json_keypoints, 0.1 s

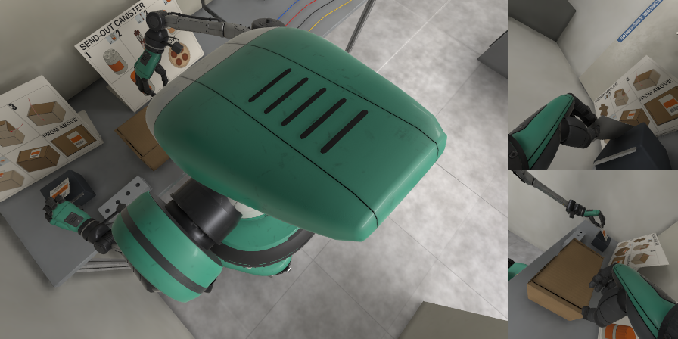R 520 -65 1064, -10 0 -99, 2 100 0, 36, tips 15 21 125, 21 73 126, 4 72 125, -13 73 122, -28 75 109. L 469 417 994, 86 17 -47, -46 -10 -88, 0, tips 15 -42 123, 20 -52 125, 4 -54 125, -12 -50 120, -28 -50 110. Base. Camera -105 125 1846, 21 -25 -94, -72 -69 2
{"right": {"points": [531.6, -65.8, 1183.0, 518.9, -93.4, 1063.6, 520.2, -37.4, 1063.7], "thumb": [15.3, 21.5, 124.7], "index": [20.7, 72.7, 125.6], "middle": [3.9, 72.3, 125.0], "ring": [-12.9, 73.3, 121.5], "little": [-27.7, 75.1, 109.1]}, "left": {"points": [364.8, 396.8, 1050.3, 464.0, 416.4, 984.9, 473.2, 418.5, 1002.5], "thumb": [14.8, -42.1, 123.0], "index": [20.1, -52.2, 125.3], "middle": [3.8, -53.9, 124.7], "ring": [-12.5, -50.1, 120.4], "little": [-28.1, -50.2, 109.7]}, "base": [0.0, 0.0, 0.000]}

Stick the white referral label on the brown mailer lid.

{"right": {"points": [531.3, -65.6, 1183.0, 518.7, -93.1, 1063.6, 519.9, -37.3, 1063.7], "thumb": [15.2, 21.5, 124.8], "index": [20.4, 72.0, 125.6], "middle": [3.8, 72.4, 125.0], "ring": [-12.9, 73.2, 121.5], "little": [-27.7, 74.4, 109.1]}, "left": {"points": [370.2, 397.6, 1084.8, 470.1, 416.4, 1020.3, 479.2, 418.5, 1038.2], "thumb": [16.4, -54.0, 118.5], "index": [20.0, -42.5, 121.3], "middle": [4.2, -50.5, 122.7], "ring": [-12.4, -49.8, 120.3], "little": [-27.9, -49.7, 109.6]}, "base": [0.0, 0.1, 0.000]}
